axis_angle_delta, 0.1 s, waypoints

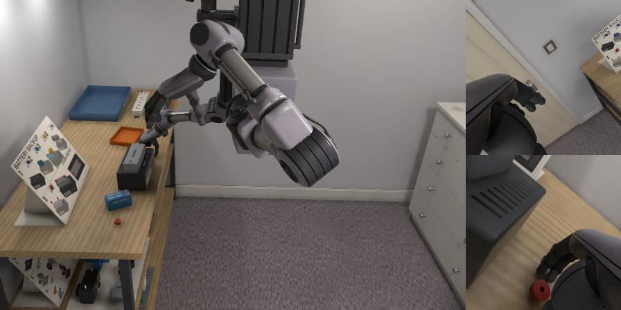R 466 -614 15, 0 0 -100, 100 -2 0, 44, tips 15 17 124, 23 76 125, 5 76 125, -11 40 66, -27 38 59. L 220 311 642, 0 0 -100, -100 0 0, 96, tips 15 12 123, 26 -105 124, 5 -106 125, -16 -106 122, -40 -102 103. Base. Camera 111 1267 1099, -2 -87 -50, -100 1 4

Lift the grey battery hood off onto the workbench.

right position: 0.0 0.0 0.4; rotation: 0.05 0.16 0.99 0.5; thumb: 0.0 0.0 0.0; index: 0.0 -0.1 0.0; middle: 0.0 0.0 0.1; ring: 0.0 0.0 0.0; little: 0.0 0.0 -0.1
left position: 0.0 0.0 0.0
base: 0.0 0.0 0.0
